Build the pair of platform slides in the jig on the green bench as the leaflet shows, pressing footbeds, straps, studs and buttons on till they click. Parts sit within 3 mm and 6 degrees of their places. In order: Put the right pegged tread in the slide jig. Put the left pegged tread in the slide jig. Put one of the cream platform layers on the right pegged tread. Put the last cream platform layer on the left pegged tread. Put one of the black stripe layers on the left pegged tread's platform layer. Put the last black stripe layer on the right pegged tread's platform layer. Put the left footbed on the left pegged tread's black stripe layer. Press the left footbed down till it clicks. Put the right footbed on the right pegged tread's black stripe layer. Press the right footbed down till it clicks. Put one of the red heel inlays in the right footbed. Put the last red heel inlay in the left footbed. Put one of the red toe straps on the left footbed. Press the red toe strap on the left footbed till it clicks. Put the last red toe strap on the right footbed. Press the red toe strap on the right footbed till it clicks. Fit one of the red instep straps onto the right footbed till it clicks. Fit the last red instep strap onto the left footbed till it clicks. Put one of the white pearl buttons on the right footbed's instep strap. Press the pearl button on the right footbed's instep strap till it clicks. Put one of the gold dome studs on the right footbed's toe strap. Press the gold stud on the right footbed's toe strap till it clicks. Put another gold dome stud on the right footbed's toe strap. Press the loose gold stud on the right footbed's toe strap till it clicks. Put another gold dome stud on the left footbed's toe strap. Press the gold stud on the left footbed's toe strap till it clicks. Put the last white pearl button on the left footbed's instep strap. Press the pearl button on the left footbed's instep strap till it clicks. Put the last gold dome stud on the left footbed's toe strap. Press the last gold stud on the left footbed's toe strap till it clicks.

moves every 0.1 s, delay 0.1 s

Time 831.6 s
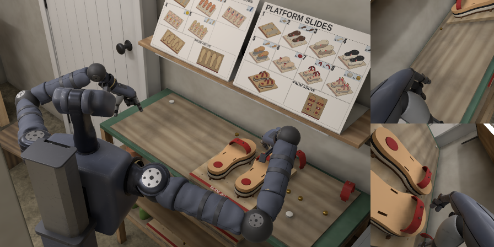C536 R585767564537590524456494590073t515504625i524591625m506592626r490540566l479539560e548753466 L441768636500600500404500471063t515506624i515400625m506457574r490459566l478461560e343749627

R540509486498527501500t500508500i500496500m500497500r500500499
R541512485498527501500t501517499i500491500m500492500r500500497l500500498
R540514485499527500500t500498500i501500500m500499500r500500501l500501500
R540516485499528500500i500502500r500500501
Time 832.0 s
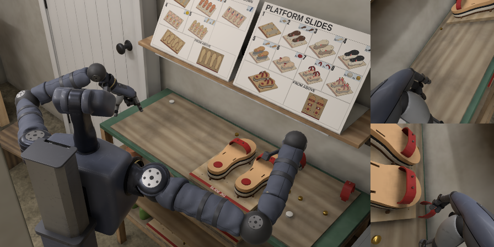C536 R602771557541591506495496600054t515516625i524584625m506586625r490540564l479539558e548752466 L441768636500600500404500471063t515506624i515400625m506457574r490459566l478461560e343749627

R541517485499527500500l500500501
R541517485499527500500
R540516486499527500500
R537514489499524501500
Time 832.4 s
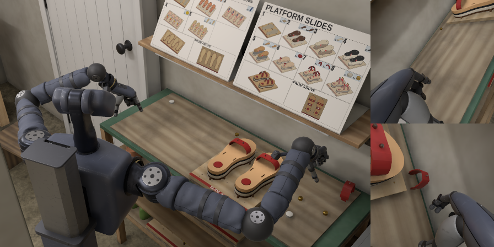C536 R620779549538592488536497593067t515506625i524588625m506588625r490540566l478539559e550749469 L441768636500600500404500471063t515506624i515400625m506457574r490459566l478461560e343749627

R532511492499520501500
R524508494498515501500
R516506497499510500500
R508503499
